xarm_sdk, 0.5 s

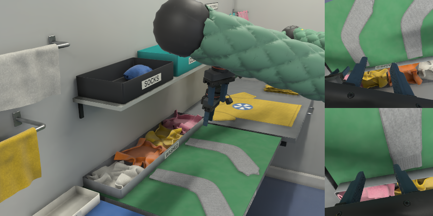R 722 -219 88, 15 0 -99, -3 100 -1, 57. L 596 32 286, 11 -9 -99, 47 88 -3, 46. Base. Camera 206 1148 684, 46 -82 -34, -88 -48 -1
right.set_servo_cartesian([721.9, -219.5, 88.3, -179.5, 8.8, -178.4])
right.set_gripper_position(440)
left.set_servo_cartesian([596.4, 32.2, 285.6, -178.2, 8.0, 152.0])
left.set_gripper_position(357)
base.move(0.0, 0.0, 0.0)

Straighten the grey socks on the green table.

right.set_servo_cartesian([729.7, -187.1, 77.8, -179.8, 11.0, -177.8])
right.set_gripper_position(345)
left.set_servo_cartesian([544.1, 13.8, 191.7, -177.3, 10.7, 142.7])
